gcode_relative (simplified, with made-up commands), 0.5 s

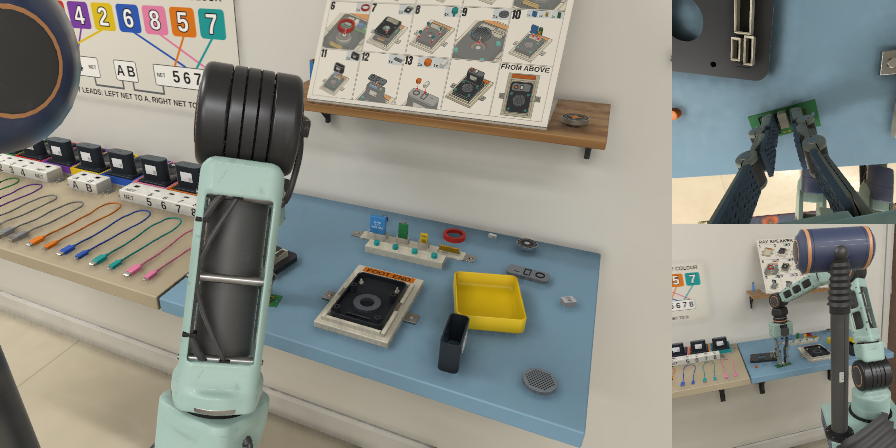R 375 296 26, -1 0 -100, 41 -91 -1, 18. Base. Camera -148 -317 578, 68 56 -48, 63 -77 -1

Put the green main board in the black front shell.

G91 G1 X0.0 Y0.0 Z0.0 A-0.3 B-0.4 C0.0 S0.0
